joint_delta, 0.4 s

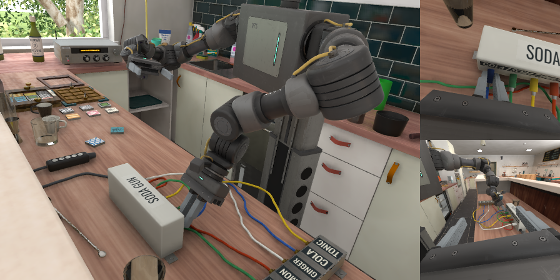R joints 44 46 -37 107 -51 38 -137, 472 -125 276, -12 99 -7, 97 13 20, 110. L joints 90 47 -123 115 -49 -47 -18, 546 353 51, 56 14 -82, 24 -97 0, 14. Torso joints 848. Camera 775 854 526, -44 -79 -43, -89 44 9

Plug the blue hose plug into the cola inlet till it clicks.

R500500500499500500500500 L502500501502494505505518
